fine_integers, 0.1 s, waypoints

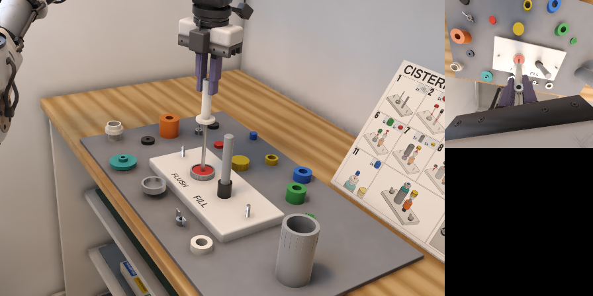R 656 11 228, 0 0 -100, 42 -91 0, 17. Base. Camera 161 -782 595, 50 73 -47, 84 -53 7
65635,1140,22765,-30673,-6697,10,1653,0,0,0

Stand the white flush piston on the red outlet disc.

65638,1145,21554,-30732,-6705,250,1367,16,8,2
